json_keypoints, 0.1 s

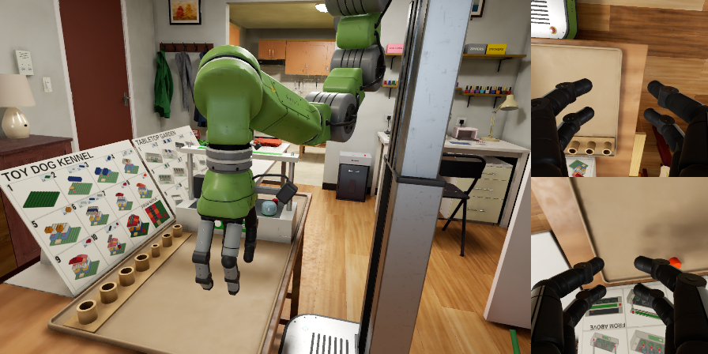R 494 -246 113, 19 -4 -98, 14 99 -1, 32, tips 18 -24 146, 18 24 146, -18 24 147, -18 -24 147. L 223 559 198, 0 0 -100, -4 100 0, 60, tips 18 38 146, 18 -38 146, -18 -38 146, -18 38 146. Base. Camera 87 928 453, 22 -93 -29, -97 -24 3
{"right": {"points": [471.3, -241.7, 230.2, 490.5, -272.3, 112.9, 497.8, -220.6, 112.2], "thumb": [18.3, -24.0, 146.5], "index": [18.4, 24.2, 146.4], "middle": [-18.4, 24.3, 146.6], "ring": [-18.4, -24.3, 146.5]}, "left": {"points": [223.2, 559.3, 317.6, 221.4, 599.2, 197.5, 224.5, 518.9, 197.7], "thumb": [18.4, 38.2, 146.0], "index": [18.4, -38.1, 146.5], "middle": [-18.4, -38.3, 146.3], "ring": [-18.4, 38.1, 146.4]}, "base": [0.0, 0.0, 0.000]}

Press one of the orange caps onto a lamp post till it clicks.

{"right": {"points": [501.9, -201.7, 215.2, 523.6, -231.7, 98.0, 531.0, -179.4, 97.9], "thumb": [18.3, -24.1, 146.5], "index": [18.4, 24.8, 146.4], "middle": [-18.4, 24.0, 146.5], "ring": [-18.4, -24.9, 146.5]}, "left": {"points": [223.2, 559.3, 317.5, 221.6, 599.4, 197.4, 224.7, 519.0, 197.5], "thumb": [18.4, 38.1, 146.0], "index": [18.4, -37.9, 146.4], "middle": [-18.4, -38.9, 146.4], "ring": [-18.4, 38.9, 146.3]}, "base": [-0.1, 0.1, 0.000]}
